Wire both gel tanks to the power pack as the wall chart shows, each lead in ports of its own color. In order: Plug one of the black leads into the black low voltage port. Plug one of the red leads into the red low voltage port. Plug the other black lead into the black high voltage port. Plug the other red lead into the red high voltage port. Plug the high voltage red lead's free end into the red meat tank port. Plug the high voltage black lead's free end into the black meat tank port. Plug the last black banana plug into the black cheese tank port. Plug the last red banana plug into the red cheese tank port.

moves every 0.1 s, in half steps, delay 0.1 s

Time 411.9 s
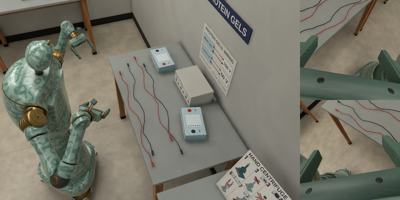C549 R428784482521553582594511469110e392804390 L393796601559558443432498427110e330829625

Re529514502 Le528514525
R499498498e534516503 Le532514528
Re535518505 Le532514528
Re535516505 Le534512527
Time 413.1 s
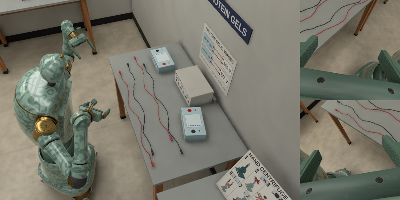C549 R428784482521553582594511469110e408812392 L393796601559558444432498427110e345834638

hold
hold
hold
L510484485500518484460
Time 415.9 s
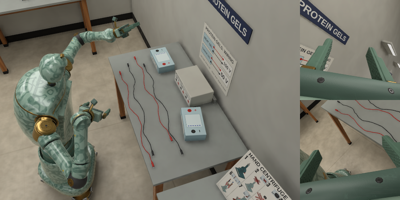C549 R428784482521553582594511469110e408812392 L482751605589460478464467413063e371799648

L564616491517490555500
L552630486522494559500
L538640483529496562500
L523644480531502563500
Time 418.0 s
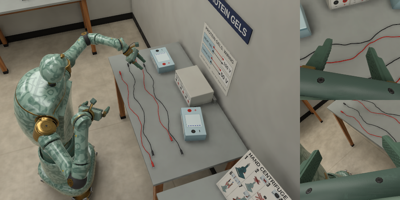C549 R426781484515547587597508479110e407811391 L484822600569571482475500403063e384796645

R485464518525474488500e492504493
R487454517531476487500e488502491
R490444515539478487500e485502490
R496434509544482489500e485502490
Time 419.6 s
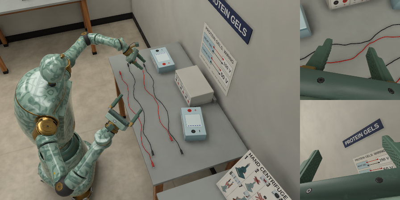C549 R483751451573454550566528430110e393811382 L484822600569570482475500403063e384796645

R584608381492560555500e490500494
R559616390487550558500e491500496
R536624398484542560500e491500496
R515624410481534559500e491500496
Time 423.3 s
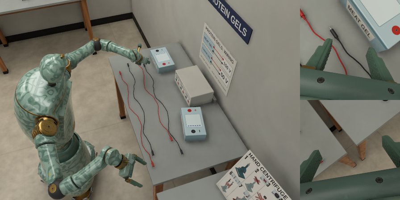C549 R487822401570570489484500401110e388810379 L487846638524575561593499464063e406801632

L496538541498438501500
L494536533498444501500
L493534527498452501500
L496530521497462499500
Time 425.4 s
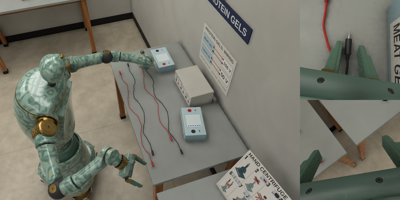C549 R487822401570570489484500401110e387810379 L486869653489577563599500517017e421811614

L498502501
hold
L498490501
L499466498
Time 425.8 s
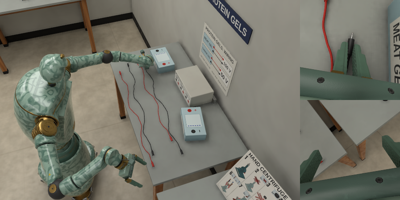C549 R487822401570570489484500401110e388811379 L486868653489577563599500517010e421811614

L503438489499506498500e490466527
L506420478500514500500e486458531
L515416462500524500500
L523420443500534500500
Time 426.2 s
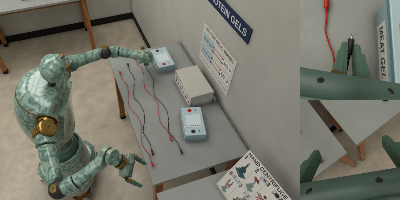C549 R487822401570570489484500401110e388810379 L488853648497577564600499506010e417804621

L526424432500540500500
L526426430500542500500
L527430431500540500500
L525436435500538500500
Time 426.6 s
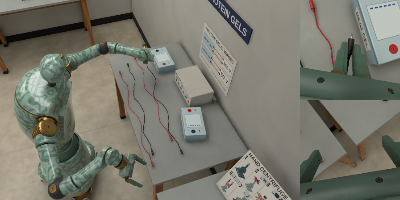C549 R487822401570570489484500401110e388810379 L493837633516576562597499475010e416798623

L522442441500534500500
L519448448500530500500
L513464463500522500500
L506482483
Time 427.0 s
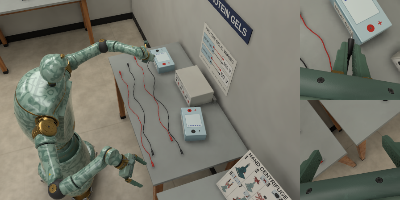C549 R487822401570570489484500401110e388810379 L497826622530576558589500455010e417794622

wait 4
L498500501
hold
hold
hold
B501499501
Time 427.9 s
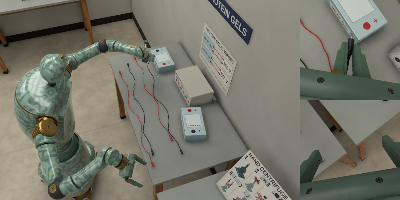C549 R487822401570570489484500401110e388810379 L498826622530576557589500454010e417794622

B502498503
B504497505
B505496507
B507495509
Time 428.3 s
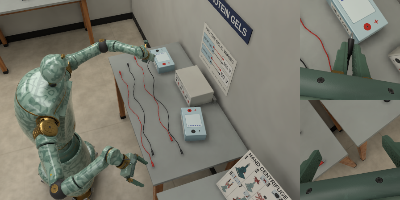C549 R490822402570570490485500401110e391810379 L498826623529576558589500455010e417794622

B509494510
B510492512
B511491515
L497498499 B513491516
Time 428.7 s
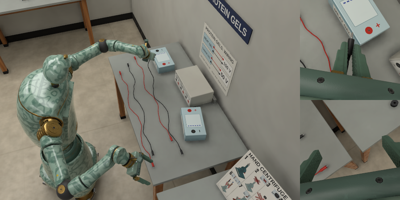C549 R499822405571570492489500401110e400810378 L498826626527576559591500459010e417794622

B514490518
B515488520
B517487521
B518487522
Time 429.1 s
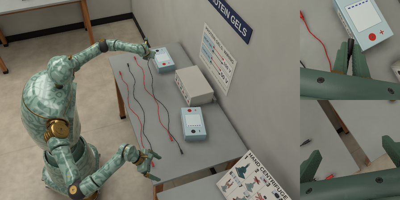C549 R511822411571570497495500400110e415810378 L497826631523576560593499464010e417794622

B519486523
B519485524
B520485526
B521485527
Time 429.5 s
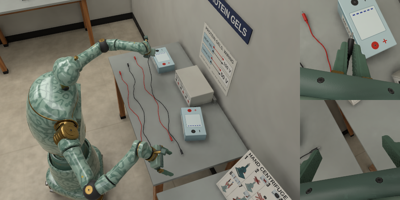C549 R527822418571570502503500400110e433810378 L496826636519576562596500471010e417794622

R498498501498500501500 B522484527
B523483528
R499498498 B524483529
B523483529
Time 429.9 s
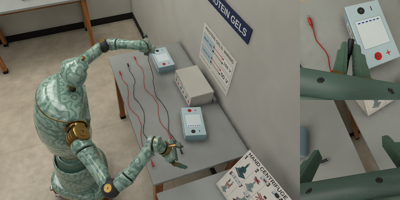C549 R545822429570571508511500401110e455810381 L495826643513576563598500480010e417794623

B523482529
B524482530
B524483530
B524483530
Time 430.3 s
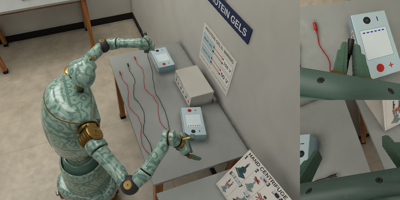C549 R564822443569571515521500402110e477810385 L493826651507576564599500490010e417794623

B523483529
B523482529
B523483528
B523484528
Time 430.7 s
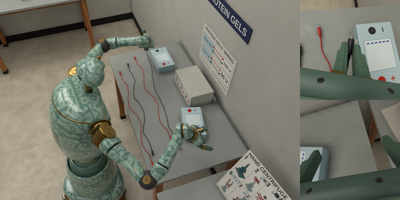C549 R578822454568571520529500404110e498810392 L490826657502576565600500498010e417794622

B522484528
B521484526
B520485525
B519486524
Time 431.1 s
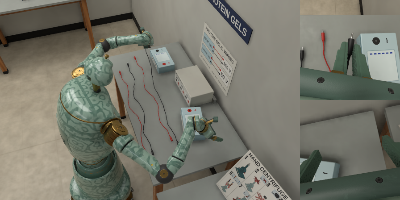C549 R591822468566571526537500407110e517810399 L488826663497576565600500506010e417794623

B518487523
B517487521
B516488520
B515489519
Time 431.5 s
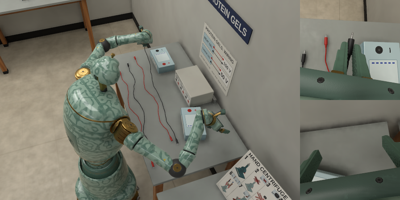C549 R601822480564571530543500410110e531810406 L485826668492576564599500512010e417794623

B513490517
B512491515
B511492513
B509493512
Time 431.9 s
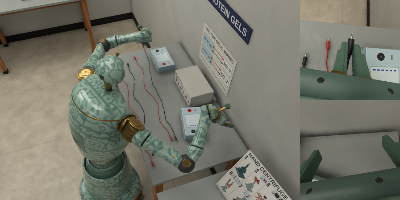C549 R608822489563571533547500412110e542810412 L483826671489576564599500517010e418794623

B507494510
B506495508
B505496506
B503498504
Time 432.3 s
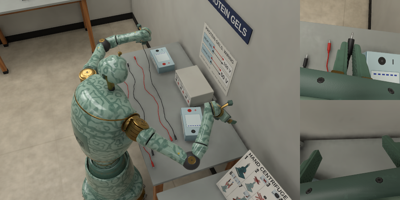C549 R611822494562571535549500413110e547810415 L481826673488576563598500520010e417794623

hold
hold
hold
hold
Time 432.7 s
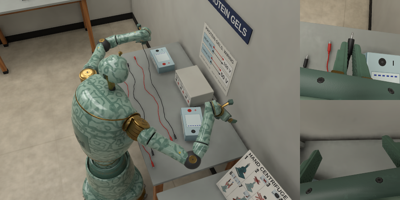C549 R611822495562571535549500413110e547810416 L481826673487576563598500520010e417794623

hold
hold
hold
R485502534500494500460 L513504479500512500500
R470504572498486501460 L531512457500524500500
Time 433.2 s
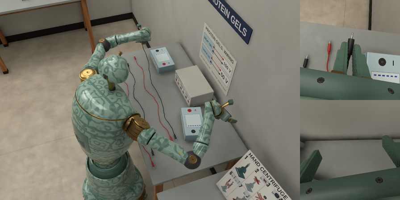C549 R610822498561571536551500414095e548811417 L482826671490576564599500517010e417794623

R462506598499482503464 L539516443500530500500
R457508610499480503500 L546518435500536500500
R453508615498480501500 L549520428500540500500
R451508616500480500500 L549520426500540500500
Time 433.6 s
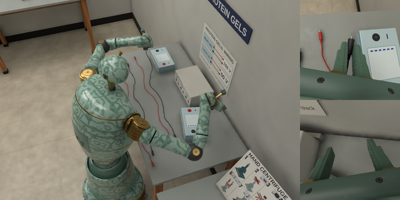C549 R601824521554572543563499422059e553816435 L492830657506576565600500490010e416797623

R451508616501478502500 L551520425500540500500
R452508617499478503500 L552520422497540499500
R452508617498478501500 L550520423497540499500
R450508618498478501500 L550522423500542500500
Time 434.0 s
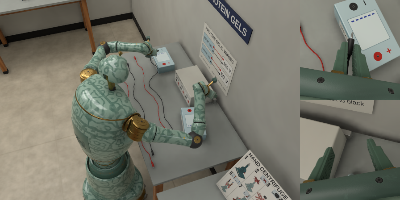C549 R590826547545574550575499434059e555819455 L503835640525576559592500461010e418801622

R451506616499478503500 L549520421500540500500
R451506616501478502500 L549520421500540500500
R453508615500478500500 L549520421500540500500
R453508615500480500500 L549524421499542498500
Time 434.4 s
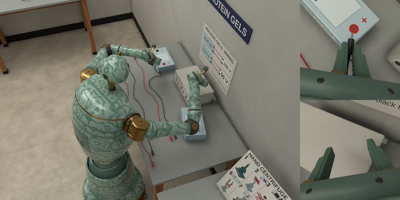C549 R579828573535575556585500447059e551817477 L514840623542576549576501435010e423805621

R453510610499480503500 L547528429499540498500
R456512604498480501500 L542534437500538500500e518518492
R462524591500480500500 L537540449500538500500
R470536572500482500500 L533542461500534500500
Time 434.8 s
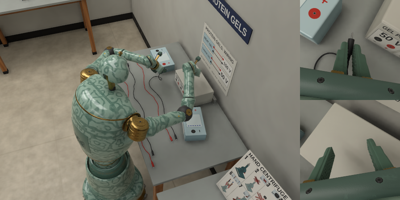C549 R569832596526576559592500461059e543814495 L524848609554576535553500415010e427810619

R478544554501486502500 L529542470500530500500
R484546537501488502500 L524540477499526498500
R491544521502490499500 L517536486499520498500
R495534512502494499500 L513530490500516500500
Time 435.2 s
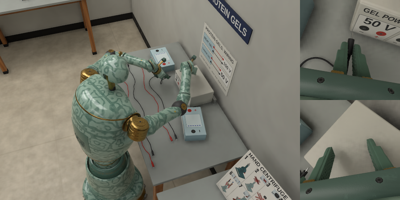C549 R565842605519577561595500470059e537815502 L530856604561576523535500407010e428815617

R499518505 L506518494
L502508499500502500500
hold
hold
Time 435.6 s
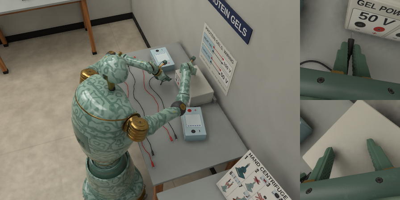C549 R565842605519576562596500471059e537816502 L530859603561576521532500405010e429816617

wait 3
L500500504
hold
L502500503
hold
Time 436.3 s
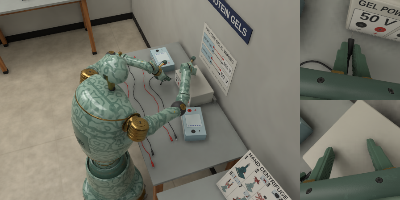C549 R565842605519576562596500471059e537816502 L530859603561576521532500405010e428816617

hold
R499520503 L510504494500502500500
R499522503 L521508488501504497500
L524510489501504497500
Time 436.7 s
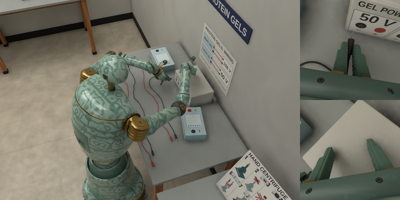C549 R565842605519575563596500471059e537816502 L533859602562576520531500405010e430817616

L519506496
L512502500
hold
hold
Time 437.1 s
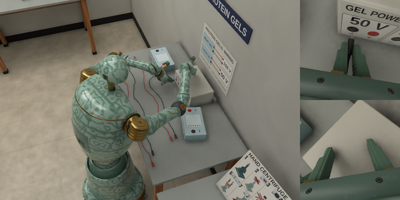C549 R565842605519575563596500471059e537816502 L535860601563575520530500404010e433817615

hold
L502502503498500501500
L506504506499500503500
L510502506
L512500505
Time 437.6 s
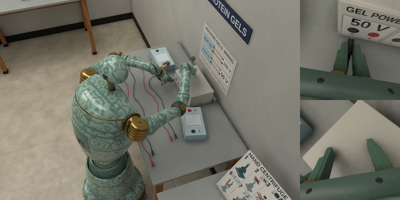C549 R565842605519575563596500471059e537816502 L536860602562576519530500405010e434817615

L512500505
L513500506
L516500507
L518502508
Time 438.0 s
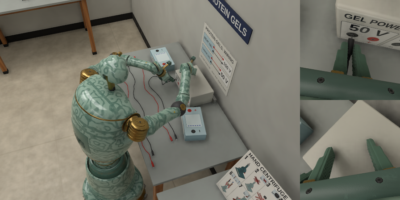C549 R565842605519575563596500471059e537816502 L539860602562576519530500404010e436817614

L516502507
L516502507
L513502506
hold
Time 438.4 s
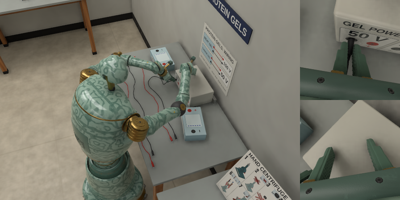C549 R564842605519575563596500471059e537816502 L540860603561577519530500404010e437817613

hold
L507502505
L502502503
L499502503
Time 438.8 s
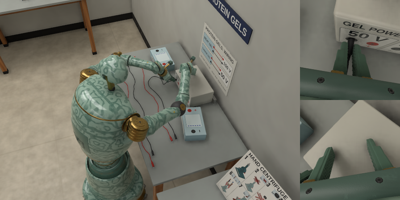C549 R564842605519575563596500471059e537816502 L540860603561577519530500404010e437817613

L498502501
hold
hold
L498500501500500500517
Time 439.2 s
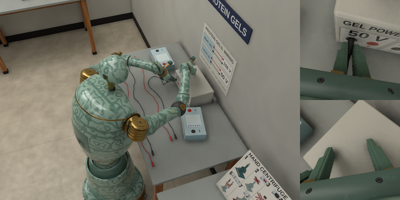C549 R564842605519575563596500471059e537816502 L540860603562576520530500405010e436817613

hold
hold
L501502502
hold
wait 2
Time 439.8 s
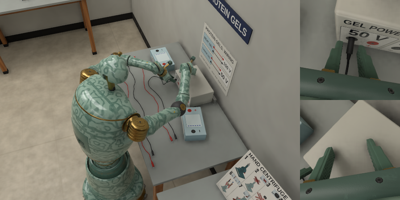C549 R564842605519575563596500471059e537816502 L540860603562576520530501405027e436817613

hold
hold
L503504501
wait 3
R503518501 L487478498
R503514501 L474452494
